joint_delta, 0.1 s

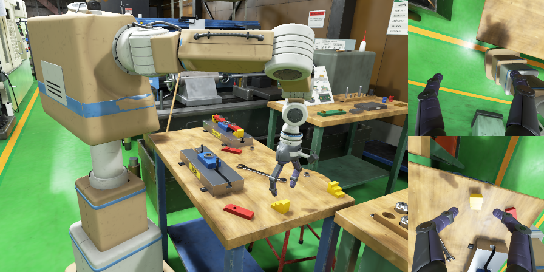R joints 98 61 -125 94 -62 2 -53, 350 -458 80, -1 1 -100, -100 8 1, 66, tips 0 -42 146, 0 41 147. L joints 133 59 -129 118 -79 17 -127, 325 398 241, 0 0 -100, 0 -100 0, 126, tips 0 75 146, 0 -74 147. Torso joints 609. Base. Camera -330 -846 520, 63 69 -35, 75 -67 1

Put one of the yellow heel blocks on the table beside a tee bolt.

R461496516485518482488499t500500500i500501500 L501500500501499500500500 B500500500
